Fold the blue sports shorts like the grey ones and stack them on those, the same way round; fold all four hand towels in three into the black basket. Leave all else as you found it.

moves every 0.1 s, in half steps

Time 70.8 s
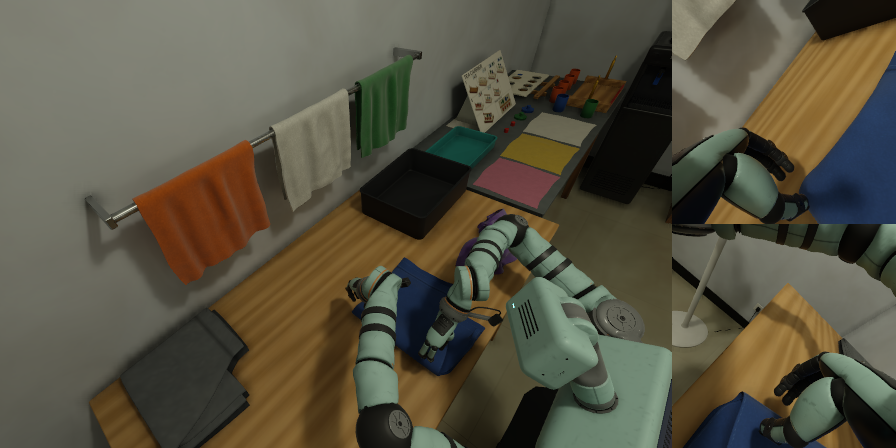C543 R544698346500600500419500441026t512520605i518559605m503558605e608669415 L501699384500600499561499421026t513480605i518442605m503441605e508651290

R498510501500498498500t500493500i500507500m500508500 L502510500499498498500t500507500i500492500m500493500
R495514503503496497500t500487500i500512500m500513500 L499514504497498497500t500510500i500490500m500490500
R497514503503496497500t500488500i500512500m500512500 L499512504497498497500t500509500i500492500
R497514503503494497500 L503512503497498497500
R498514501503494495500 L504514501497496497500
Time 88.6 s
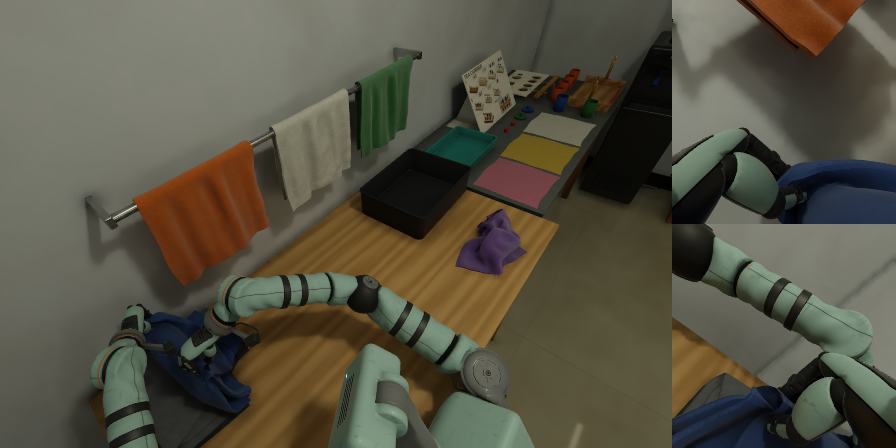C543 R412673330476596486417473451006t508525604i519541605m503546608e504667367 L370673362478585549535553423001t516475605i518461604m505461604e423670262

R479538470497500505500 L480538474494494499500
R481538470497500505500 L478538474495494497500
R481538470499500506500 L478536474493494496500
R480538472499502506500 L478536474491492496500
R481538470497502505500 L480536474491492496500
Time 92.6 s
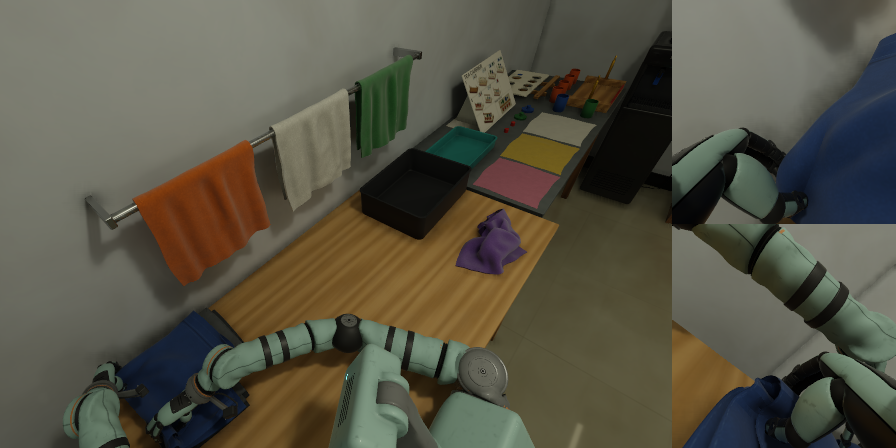C543 R391702307461589478422455456025t509523604i517560606m504561605e493687354 L347702338481595524558530425028t513480604i518440605m503439605e420679257

Rt508490501i500502500 Lt498508500i500499500m500499500
Rt507490501i500498500m500499500 Lm500502500
R505502497t504495501i501500500m500501501
R503500497t501504501i500498500m500499501 L507496498t501496500m500499500
R503498497t500510499i500495499m500498500 L507494498t502490499i500503499m500501499
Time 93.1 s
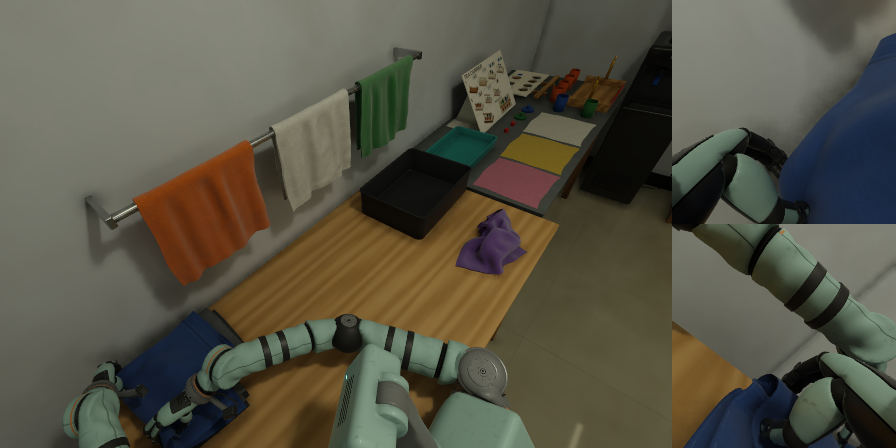C543 R391702307461589478422455456031t513520603i518563605m504565605e493687353 L347702338481595524558530425035t511485604i518438605m503438605e419679257

Rt501512498i499493499m500496500 L507492498t502485498i499506499m500503499
R503496497i500494499m500496499 Li499506499
Rt500504500i500498500 L507494498t501494499
Rt500500501m500498500 Lt500499500i500501500m500502500
Rt500498501i500501501 Lt500502501m500501501
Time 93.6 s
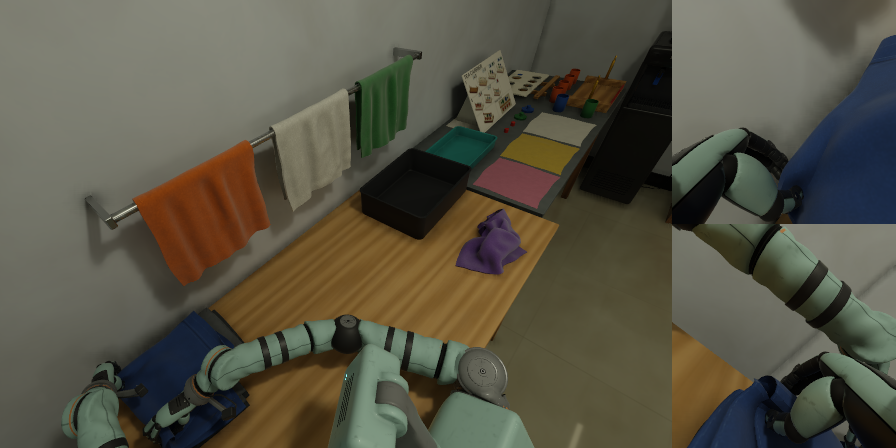C543 R391701307461589478422455456018t513528604i518557605m504561605e493686353 L347701337481595524558531425017t513472603i517444604m503441604e419679257

Lt500503501i500499501
Lt500503501
Rt500499500 Lm500501500
Lt500502501
Rt500499501
Ri500501500
Rt500499500
Rm500499500
R506498501i500499500 L509498498
Ri500499500
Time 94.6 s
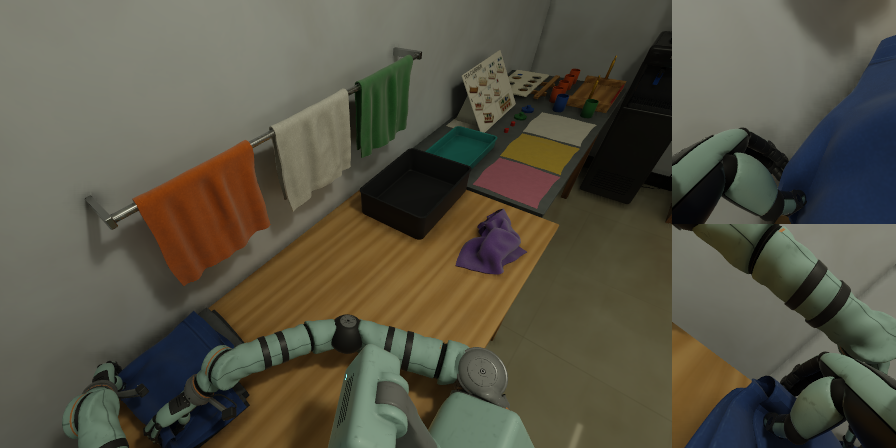C543 R391701307461589478422455456021t513526604i518559605m504561605e493686353 L348702337481595524558531425021t513476604i517443605m503442605e419679256

R506498500 L507498498
R506498500 Lt500501500
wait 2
Rt500497501i500502500m500501500 L507496498t500502500i501498500m500499500
R504496499500500502500t500488502i500509501m500507501 L507494498502500500500t500509501i501493501m500494501
R504494499t500479501i500516500m500514500 Lt500515500i500487500m500488500
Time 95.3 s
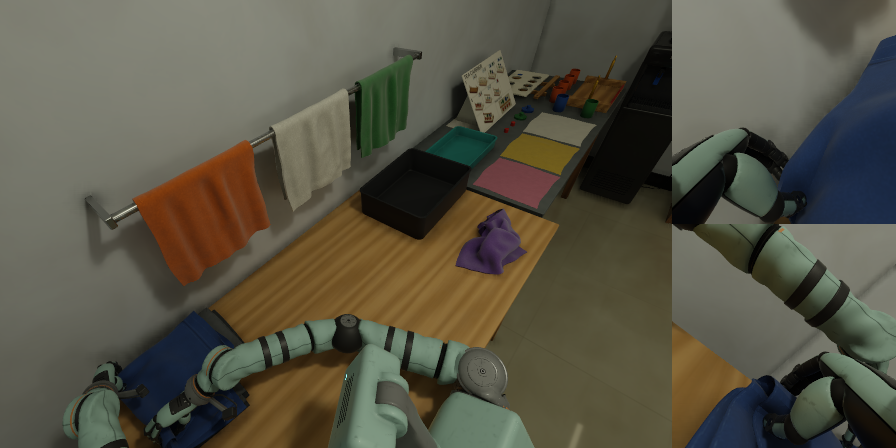C543 R391701307460589477423454456026t513524604i518561606m504563606e493687353 L348702337481595524558531425025t513478604i518441605m503440605e419679255

R504494499500500502500t500478500i500516500m500514500 L507494498t500516500i500486500m500487500
R502494499497500503500t500478499i500511499 L506494500501500502500t500514500
R502496500t500479498 L504494499t500511500e505498505
R502498500500500502500t501480498 L504494499502500500500t500508499i500499500
R504496499499500504500t501481498 L505492497502500500500
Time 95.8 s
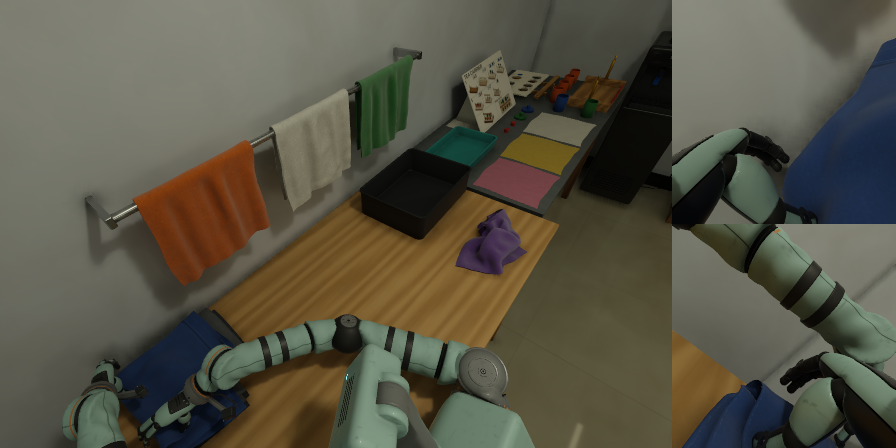C543 R390700306459588476423452457057t513508605i518577605m504577606e493686353 L348701337480595525558532425055t512495605i518427605m503428605e419677254

R504498499t501483498 L505494497
R502500500498500501500t501485497 L504494499501500502500t500501500
R502500500498500501500 L506494500
R504500501 Lt500498501
L504494499t500497501
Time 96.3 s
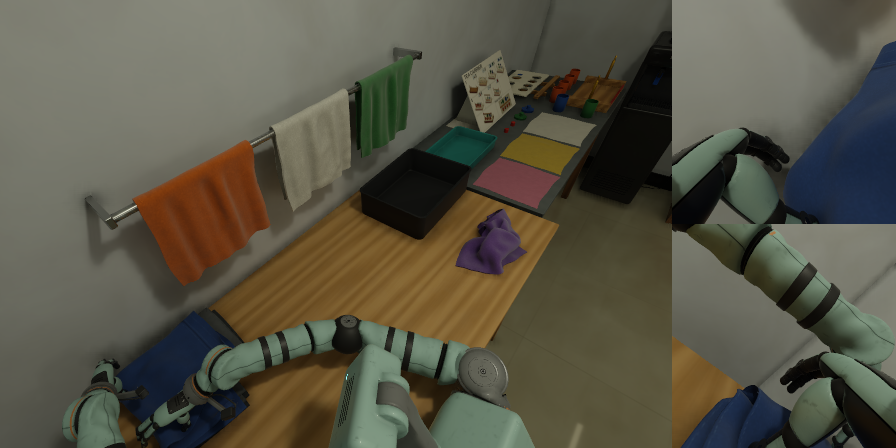C543 R390699306457587475424451457065t513499604i518577605m504577606e493687353 L348700337479594527557534426058t512498604i518427605m503427605e419677253

Lt500497500
Rt501491498
hold
Rt501492498 Lt500499500
R504500501500500502500t501494498
R506488501t502495498 L507484498502500500500
R506472501499500504500t501495498 L507470498503500503500
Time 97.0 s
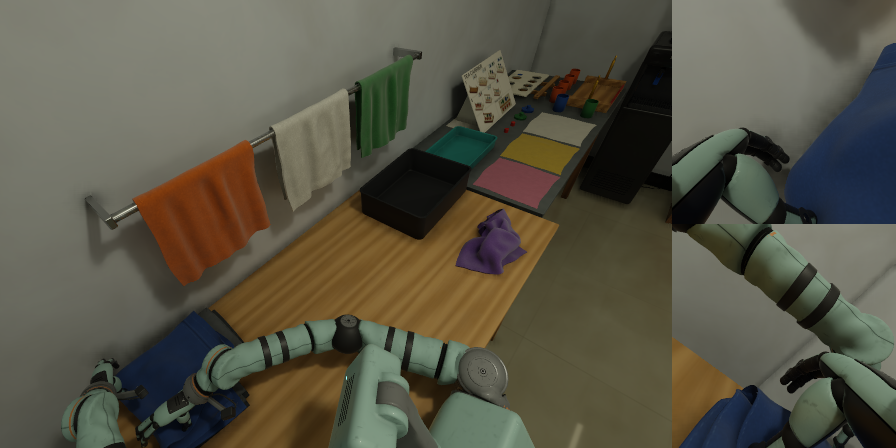C543 R390698306457587475425450457067t513497603i518577605m504577606e493686353 L348699337479594527557534426055t513494604i518427605m503427605e419677253

R508456502497502505500t501497499 L507458498503500503500
R510446502t499504501e502474499 L509450498503500503500
R514448503500506500500t499507503 L511448497
R519454507501510494500t499507502 L515452498498500500500
R526456513502512492500t499504501 L521456499495500497500
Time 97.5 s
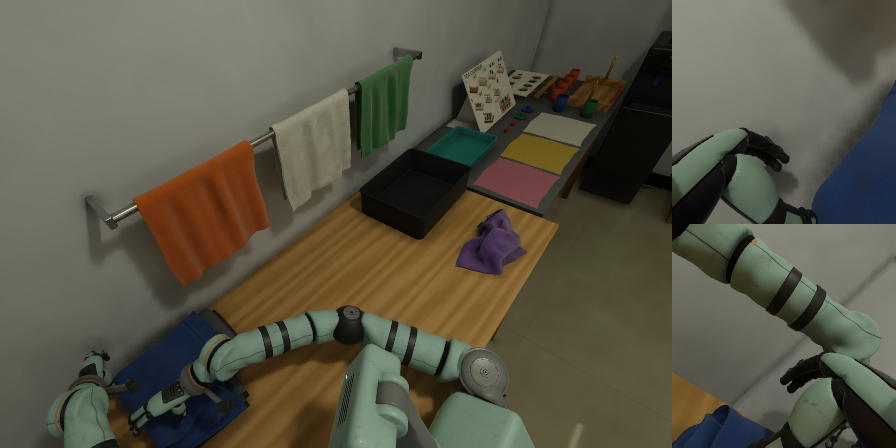C543 R392686307455586477423450461065t513500604i518577605m504577606e495678355 L349687337478593529557536426054t513494604i518427605m503427605e420672254

R535458517504512493500 L525458498495500497500
R544462520504512493500 L531460500497500497500
R552464524502512492500 L537460499497500497500
R559466528502510490500 L542464498495500497500
R566468532504510491500 L548468500
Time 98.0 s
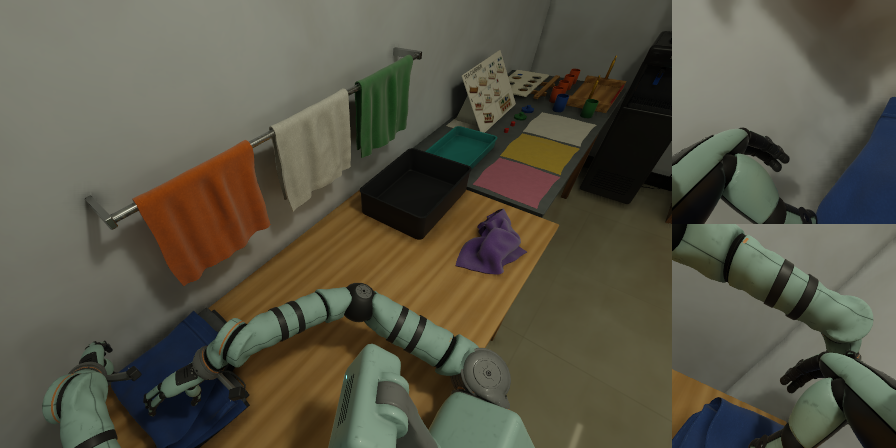C543 R404676314459590484415456469063t513502604i518577605m504577606e502668364 L357677336481595524558531425054t513494604i518427605m503427605e422666253

R575472536504512491500e546466547 L553472501497500497500
R581478539502512490500e552466548 L556476500495500497500
R583482540502510490500 L559480503e505482489
R579490539502510490500 L555488502497500497500
R564492531502508492500 L545492501
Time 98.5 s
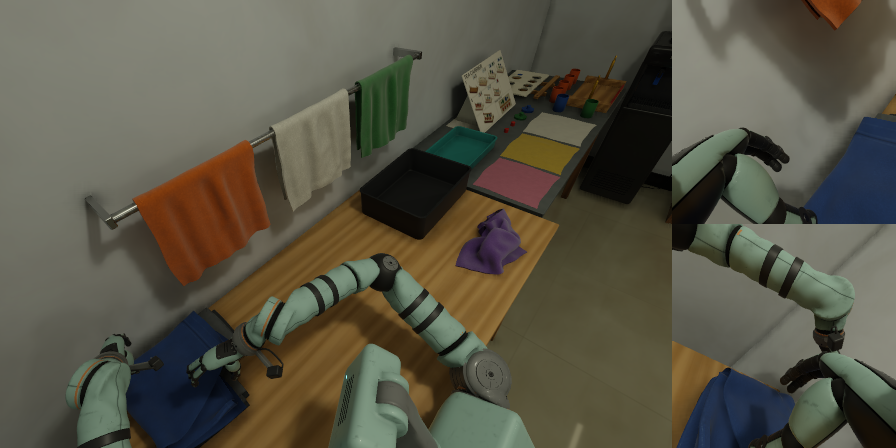C543 R425671325464593491410463478063t513502604i518577605m504577606e518658378 L372671337483596521559527424054t513494604i518427605m503427605e423660246

R548496521501504494500 L533496500497500497500
R526496511 L518498501
hold
L502496499
hold
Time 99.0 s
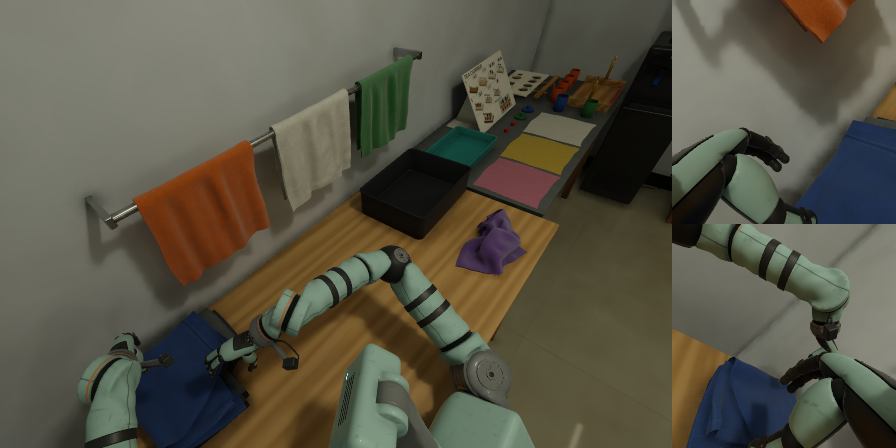C543 R431671328467594492408466480063t513502604i518577605m504577606e523657381 L376671337484597520559525424054t513494604i518427605m503427605e423660246

hold
hold
hold
L502496500
R500496498
hold
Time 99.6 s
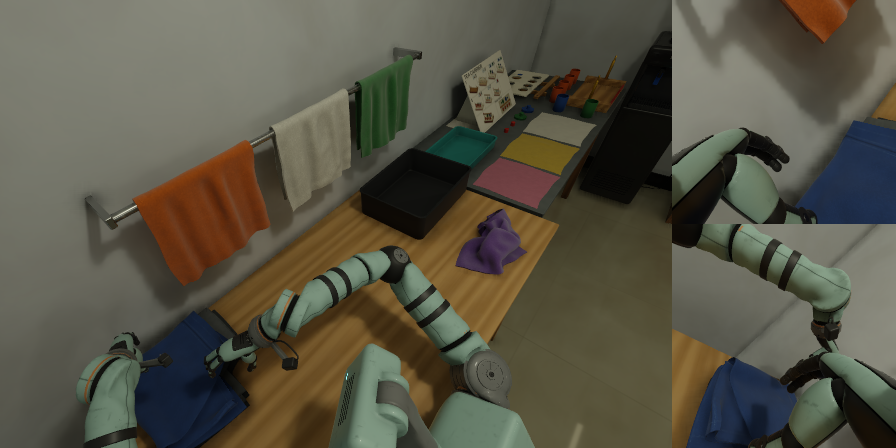C543 R431671327467594492408466480063t513502604i518577605m504577606e522657381 L375671337484597520559525424054t513494604i518427605m503427605e423659246

hold
hold
R506488500 L507484498502500500500
R509468496501500502500e497496497 L509462496501502502500e501500513
R510448494e494484490 L510444494501502502500e503494519
R508440494501500502500e495476486 L508438494e508484525
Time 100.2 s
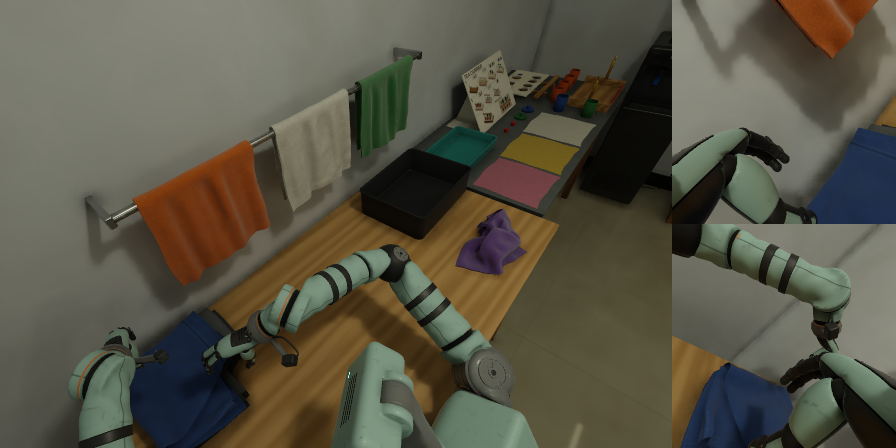C543 R432664327466594493409465479063t513502604i518577605m504577606e523654379 L376663337483596521558527423054t513494604i518427605m503427605e424658247

R505460497e494486490 L505458497e510490525
R500482502e497496497 L501482502e507498520
R499484504e500494494 L499484504e508494517
R501470502e502484490 L502472500e514482516
R504462499500500500500e502478486 L505464497e519476521
